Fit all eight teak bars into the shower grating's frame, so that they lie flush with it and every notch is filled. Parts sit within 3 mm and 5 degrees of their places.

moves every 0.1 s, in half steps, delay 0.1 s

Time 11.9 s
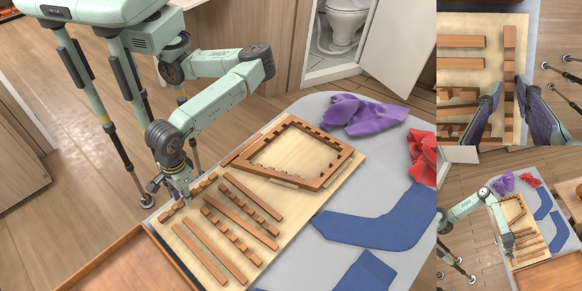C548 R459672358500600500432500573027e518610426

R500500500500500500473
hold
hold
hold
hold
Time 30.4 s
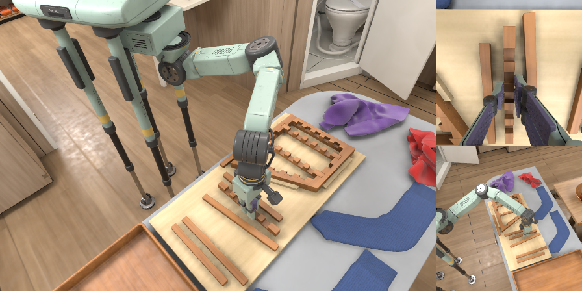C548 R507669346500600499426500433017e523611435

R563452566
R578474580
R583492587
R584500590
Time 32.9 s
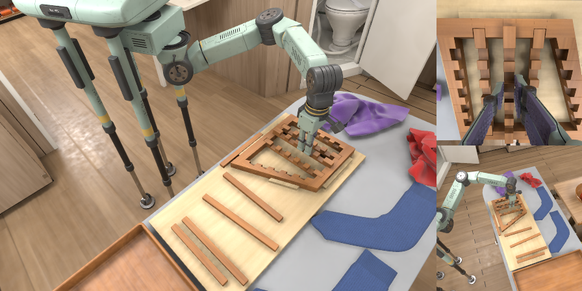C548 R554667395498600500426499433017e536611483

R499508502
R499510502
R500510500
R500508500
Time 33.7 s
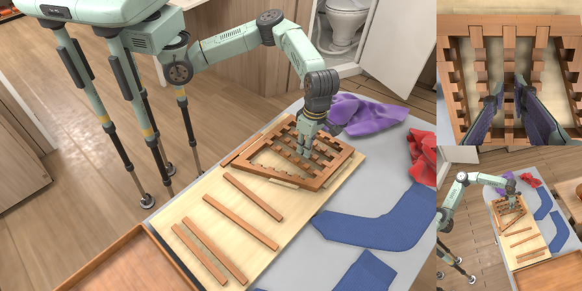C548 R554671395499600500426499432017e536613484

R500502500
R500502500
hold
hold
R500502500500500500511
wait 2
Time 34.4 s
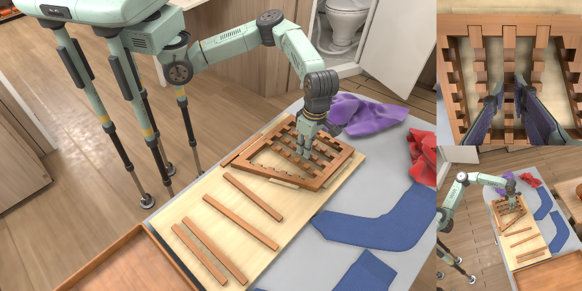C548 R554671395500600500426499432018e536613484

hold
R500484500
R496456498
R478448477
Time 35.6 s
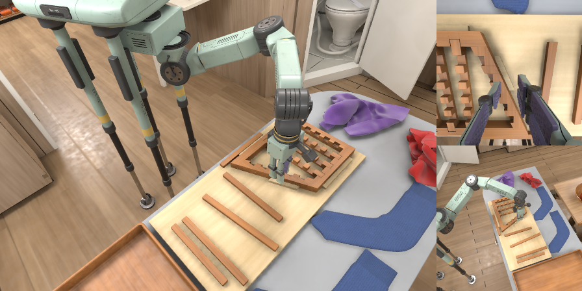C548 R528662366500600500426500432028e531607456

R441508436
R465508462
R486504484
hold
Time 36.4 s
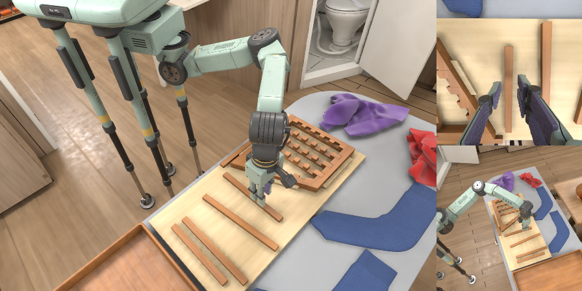C548 R515663351500600500426499432028e526608441

R499548502
R500546500
R500532500
R500518500
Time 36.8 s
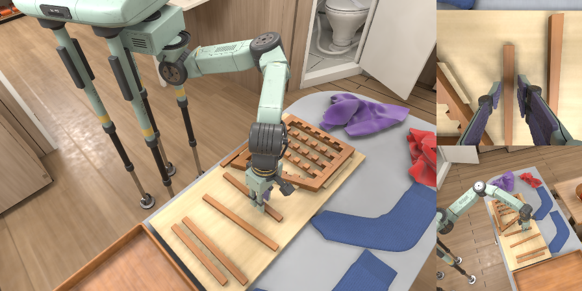C548 R515672352500600500426499432028e527611441

hold
hold
R500500500501500498472
hold
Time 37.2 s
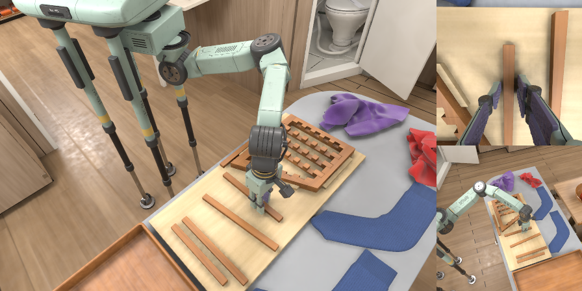C548 R515674352500600500426499432028e528612441

hold
hold
hold
hold
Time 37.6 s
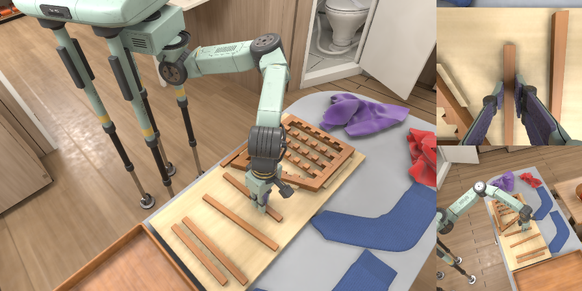C548 R515674352500600500426500432018e527612441

hold
hold
hold
hold
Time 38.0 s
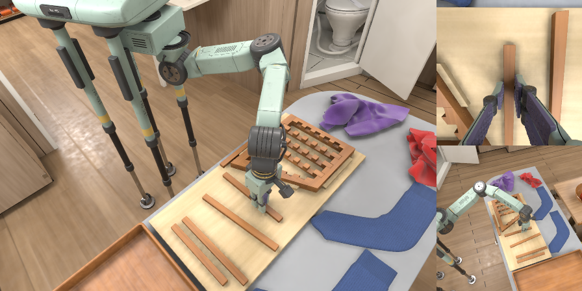C548 R515674352500600500426500432017e527612441

R504472506500506500500
R507448513500514500500
R519444525500530500500
R527460539500546500500
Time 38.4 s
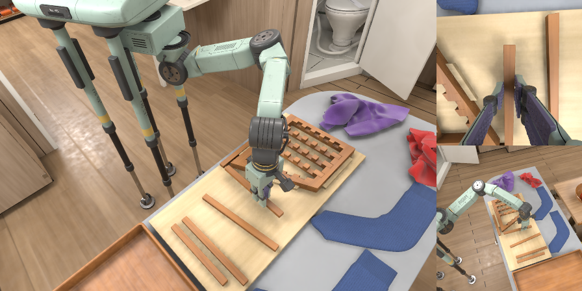C548 R516667353500600500421500438017e527610443

R531474545499554502500
R531486545502554501500
R531496545503556499500
R531498545502554501500
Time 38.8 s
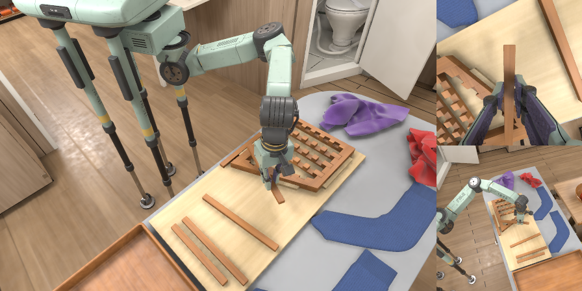C548 R522662363500600499404500473017e531609452

R533500546502556501500
R532500543500554500500
R531502545501554498500
R533500546503556499500
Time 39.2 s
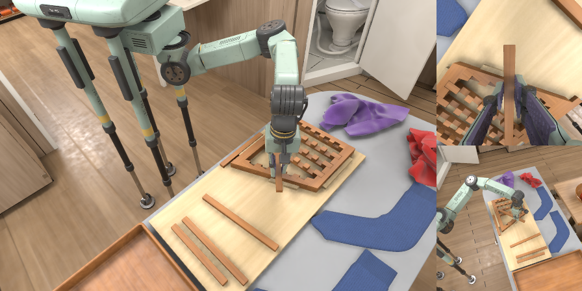C548 R529662373500600500401500514017e534611461

R533500546503556499500
R533502546500554500500
R531506545500554500500
R530510542503552499500
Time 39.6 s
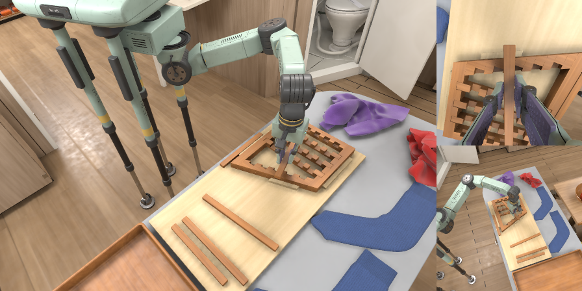C548 R536662383501600500415501553017e536614471

R521520533503540499500
R514526521500526500500
R508520511500514500500
hold
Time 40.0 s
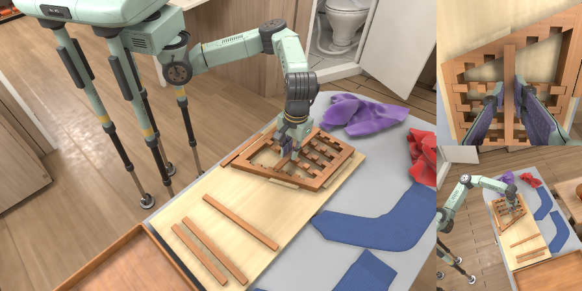C548 R540667389501600500432501573017e537618478

hold
hold
hold
R500506500
R500510500
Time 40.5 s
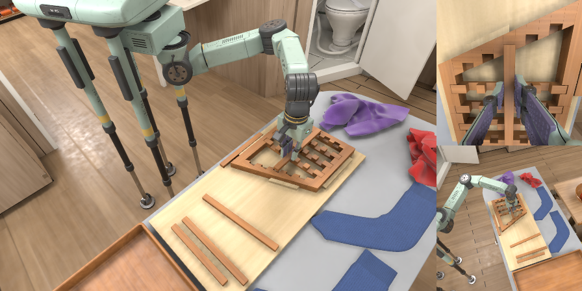C548 R540667389501600500433500574017e538618478

hold
R499504502
R500502500
R502502496
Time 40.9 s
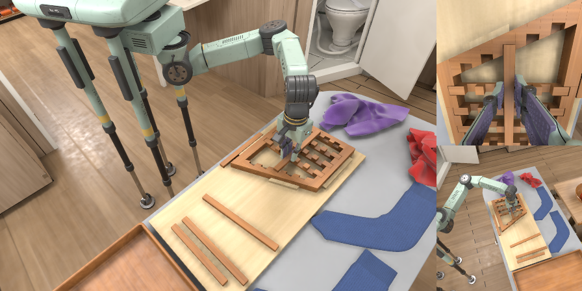C548 R540668389501600500432501574017e538619478

R499504497
R496504500499500502500
R497502501
R500502500
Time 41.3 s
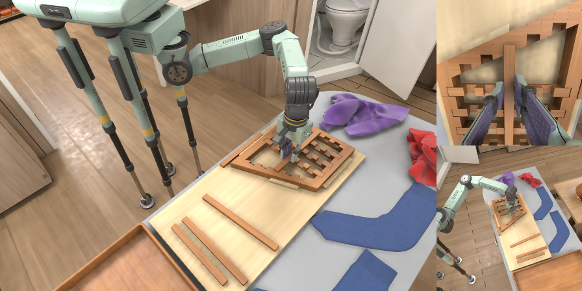C548 R540669389500600500432500574017e538619478

hold
hold
hold
R500500500500500500511
hold
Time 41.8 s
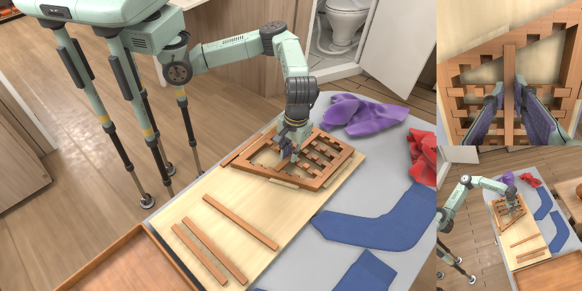C548 R540669389500600500432500574017e538620479

hold
hold
R497486496500498500500
R494462490500494500500
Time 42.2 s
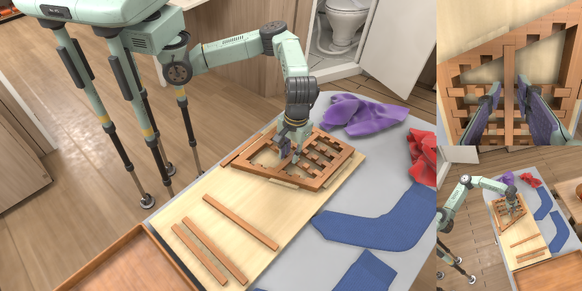C548 R540669389500600500432500574028e538620479

R473456468500482500500
R445470436500464500500
R426488413500450500500e486484412
R419496404500444500500
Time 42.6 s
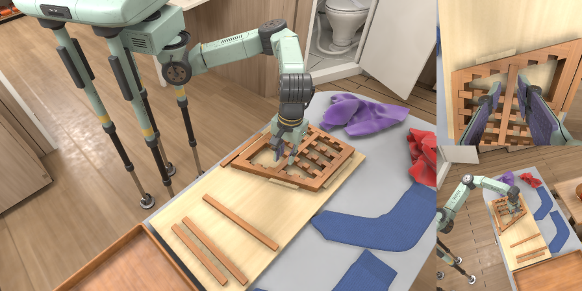C548 R532662379500600500419500559028e536615471

R421500408500444500500
R419500407500444500500
R420500405498446499500
R422500406498446499500
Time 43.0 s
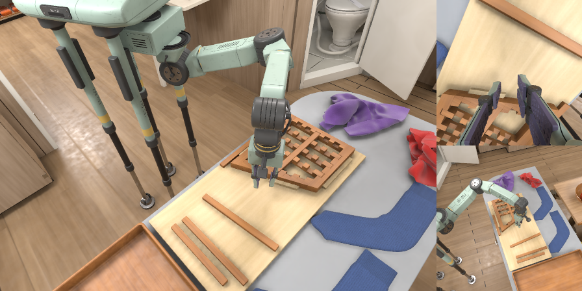C548 R515662359500600501402500522028e531612450

R419500407497444501500
R419500407497444501500
R423500409498446499500
R420500405500446500500
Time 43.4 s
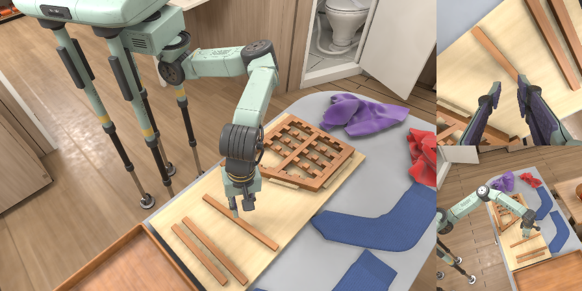C548 R498662339500600500402500481028e520610429

R420500405498446499500
R421502408498446499500
R431504420498452499500
R444510433498462499500
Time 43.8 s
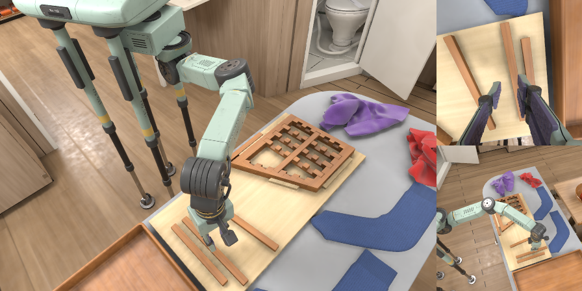C548 R481662319499600501417500445028e501611409

R466510456498474499500
R488506480
hold
R502502501
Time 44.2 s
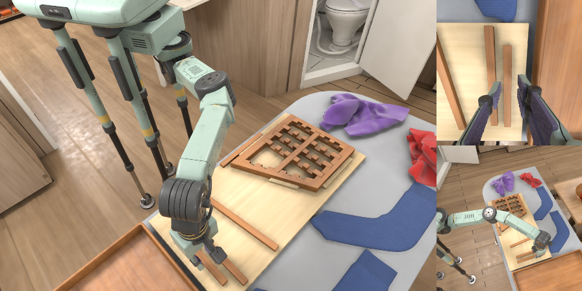C548 R475663312500600501426500432028e487614400

hold
R500512500
R502534501
R502548501498500499500
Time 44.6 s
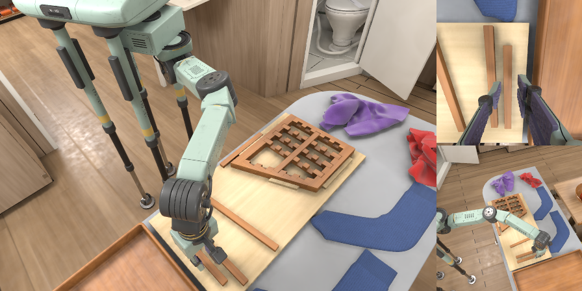C548 R475665312500600500426500433028e488614400

R500548500
R501532498
R500518500
R502506501500500500488
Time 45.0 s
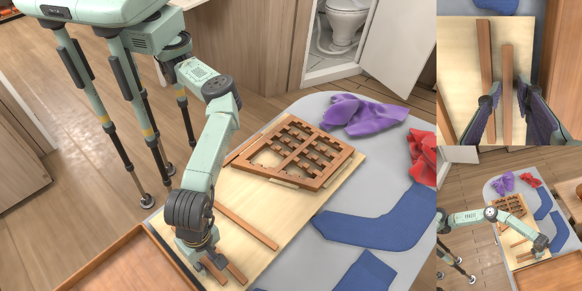C548 R475673312500600499426500433028e491618401

hold
R504500502500500500473
hold
hold
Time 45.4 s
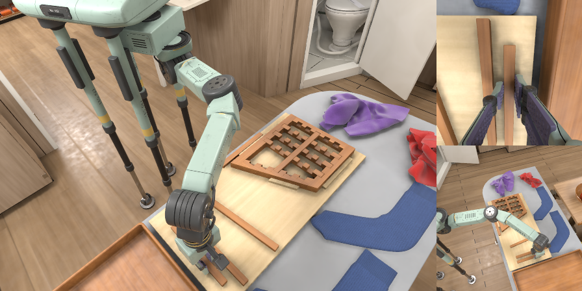C548 R475674312500600499426500433018e492618401

R500500500
hold
hold
hold
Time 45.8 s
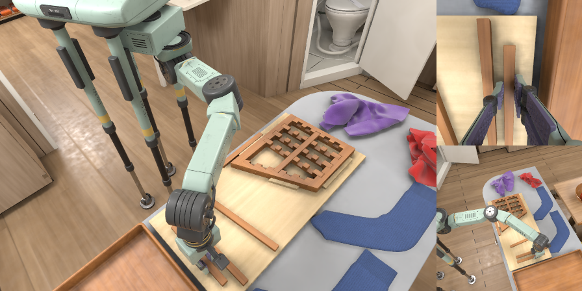C548 R476674312500600499426500433017e492618401

hold
R505470507500504500500
R518440518500510500500
R545438543499526502500
R572456570502544501500
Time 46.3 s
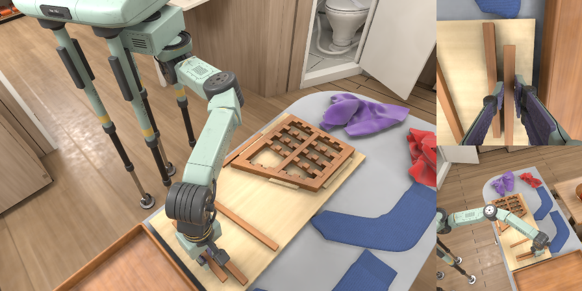C548 R477668314501600499424500435017e493615403

R589478586502552501500
R593492590502556501500
R594500593502558501500
R594500593504558502500
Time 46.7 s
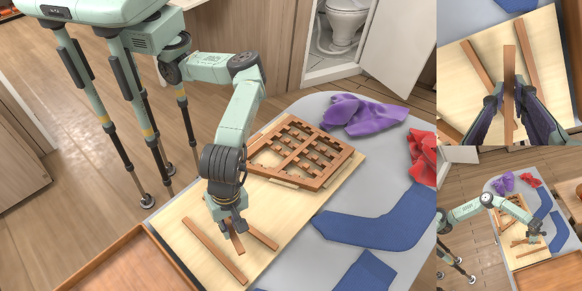C548 R494662330500600499406500466017e512610419

R593500590504556500500
R595502591503556499500
R594502593502558501500
R592502592502556501500
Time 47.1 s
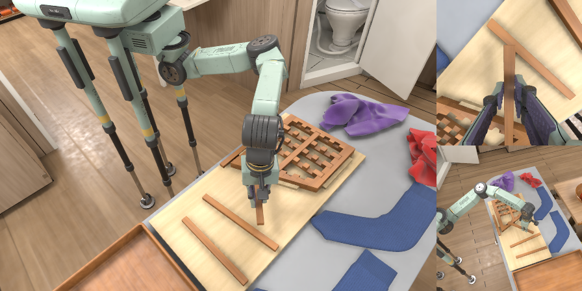C548 R514662350500600500400500507017e526610439

R593502590503556499500
R591500589503556499500
R593502590502558501500
R588508588500554500500
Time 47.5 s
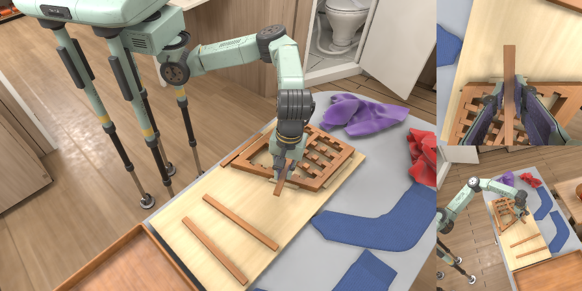C548 R534662369500600500412500547017e534613459

R567522566501540498500
R545530543503528499500
R520524519503514499500
R506508505
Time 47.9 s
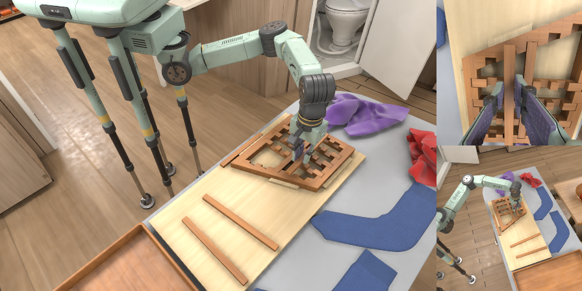C548 R549666384500600500431500572017e537617473

hold
R500500500
hold
R500506500
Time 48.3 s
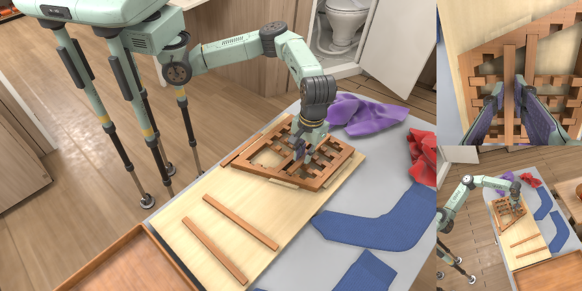C548 R549667385501600501432500574017e537618473

R500508500
R499506502499500502500
R497504501
R499502497
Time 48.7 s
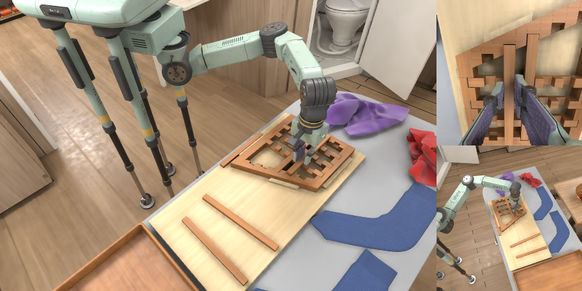C548 R549668385500600501432500574017e537618474

R500502496
R499502497
R497504501
R499504502499500502500
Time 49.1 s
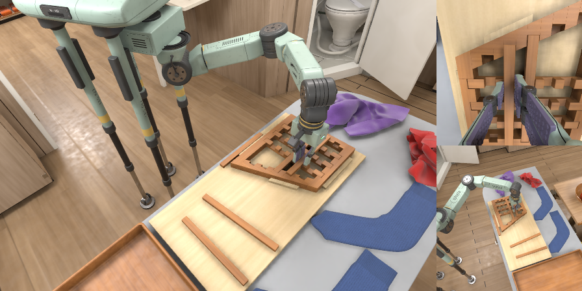C548 R549668385500600500432500573017e537619473

R500504500
hold
R500500500498500499500
hold
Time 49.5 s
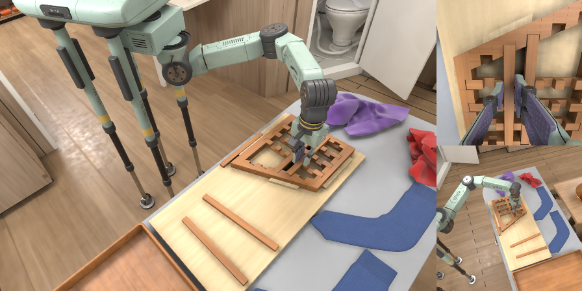C548 R549669385499600500432499574017e538619474

hold
R501500498500500500511
hold
R500500500
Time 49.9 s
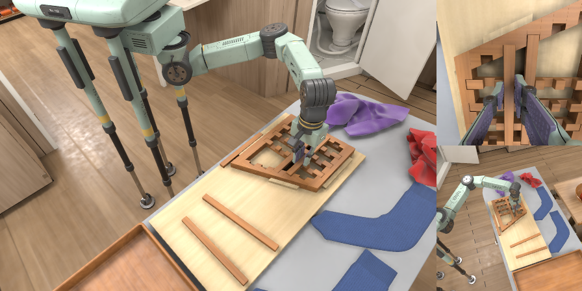C548 R549669385499600499432500574018e538619474

hold
R500496500
R493476496500504500500
R480458487500510500500
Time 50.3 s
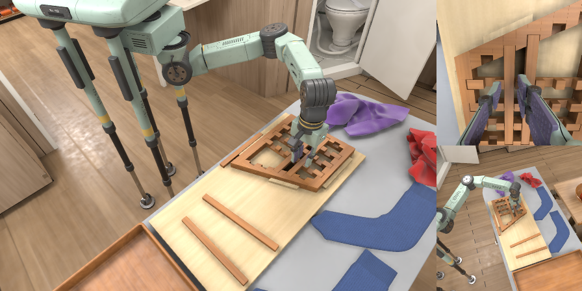C548 R549669385499600499432500574028e538619474

R450462466500528500500
R422478447502546501500
R407492437500554500500
R403498435500554500500
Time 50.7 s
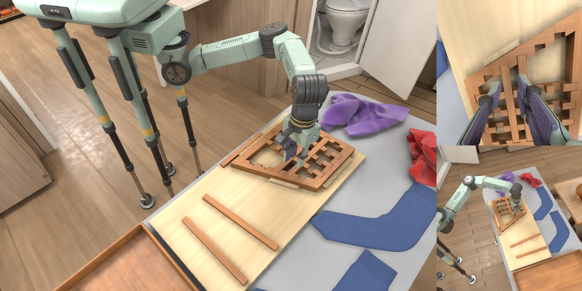C548 R539662378499600500448500585028e536616467

R405500436500554500500
R404500433500556500500
R401500434500556500500
R401500434500554500500
